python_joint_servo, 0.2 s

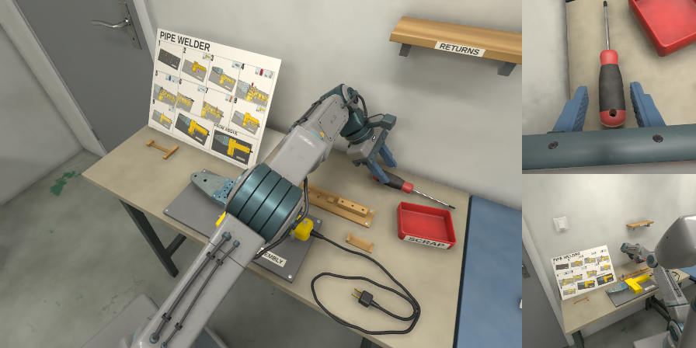R joints 7 50 26 55 -65 80 -71, 760 -97 32, 20 -67 -72, -98 -14 -14, 47. Torso joints 253. Camera 192 -193 567, 49 46 -74, 67 -74 -3
arm.servo_j([0.126, 0.876, 0.456, 0.964, -1.134, 1.399, -1.247])
arm.gripper.move(0.047)
torso.move(0.253)

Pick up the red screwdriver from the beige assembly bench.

arm.servo_j([0.134, 0.897, 0.444, 0.980, -1.140, 1.368, -1.231])
